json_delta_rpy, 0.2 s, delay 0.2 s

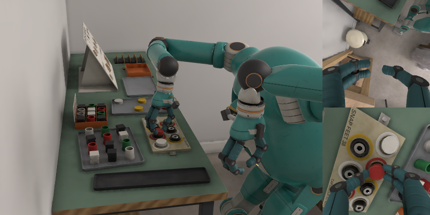R 432 -58 43, 13 7 -99, 87 46 15, 29, tips 0 -24 144, 12 22 146, -12 23 146. L 322 427 169, 0 0 -100, -93 -36 0, 22, tips 0 20 129, 12 -19 131, -12 -19 131. Base. Camera 665 1119 651, -18 -90 -40, -98 19 2

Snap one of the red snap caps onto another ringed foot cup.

{"right": {"position": {"x": 1.0, "y": 0.6, "z": -1.9}, "rotation": {"roll": -1.9, "pitch": 3.5, "yaw": -0.3}, "grip": 0.11}}
